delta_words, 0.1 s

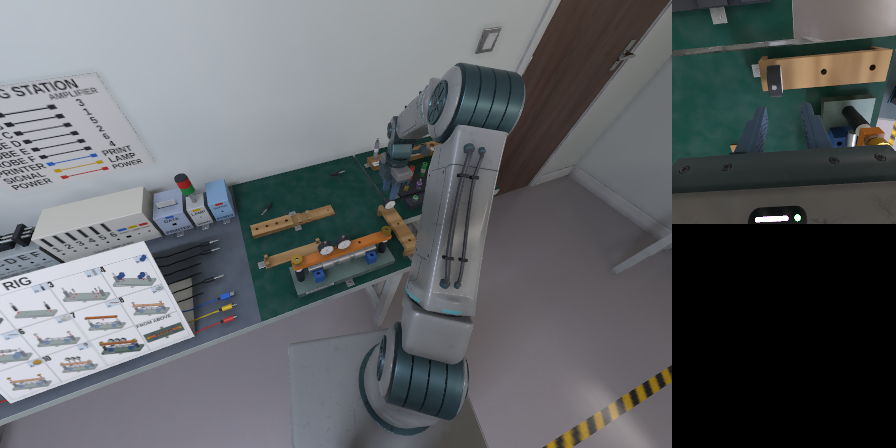R 176 619 628, -1 100 -1, 37 0 -93, 36. Base. Head -9 52. Camera 774, 0 78 62, 100 0 0

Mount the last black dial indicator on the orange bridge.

R right 11 down 18 away 16 tipaway 1 B500500500 E501500
